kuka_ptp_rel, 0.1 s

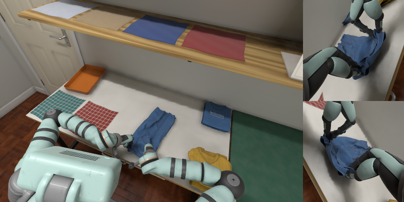R joints 95 57 -77 138 74 -96 118, 444 -57 864, 6 2 -100, 94 33 7, 1, tips 13 29 105, 18 43 106, 4 43 105. L joints 82 55 -64 136 74 -96 102, 449 53 863, 6 -3 -100, -89 45 -7, 0, tips 14 -32 106, 18 -43 106, 4 -42 105. Torso joints 145. Base. Camera 127 -168 1641, 64 22 -74, 38 -92 5

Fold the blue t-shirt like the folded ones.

R: PTP_REL {A1 0.60, A2 0.44, A3 0.65, A4 -0.85, A5 1.01, A6 0.75, A7 -1.40}
R: GRIP(0.0)
L: PTP_REL {A1 0.80, A2 0.19, A3 0.60, A4 -0.84, A5 1.22, A6 0.35, A7 -0.91}
